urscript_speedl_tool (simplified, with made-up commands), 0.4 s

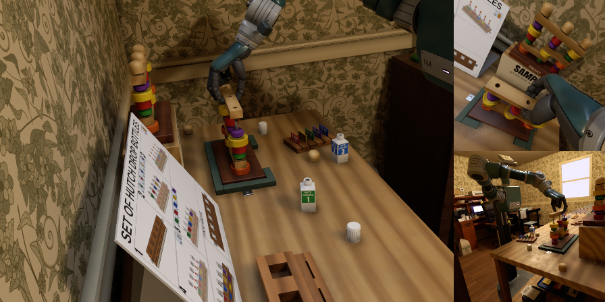R -31 377 1035, 0 100 -10, -99 -1 -14, 25, tips 15 26 124, 23 65 125, 6 66 125, -10 43 56, -22 41 51. Base. Camera 572, -5 45 89, 100 10 0

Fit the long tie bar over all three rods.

speedl(in_tool([-0.005, -0.001, 0.051, 0.00, 0.00, 0.00]), a=5)
rq_move(228)
set_thumb([0.000, 0.000, 0.000])
set_index([0.000, 0.000, 0.000])
set_middle([0.000, 0.000, 0.000])
set_ring([0.000, 0.000, 0.000])
set_little([0.000, 0.000, 0.000])
set_base([0.000, 0.000, 0.000])
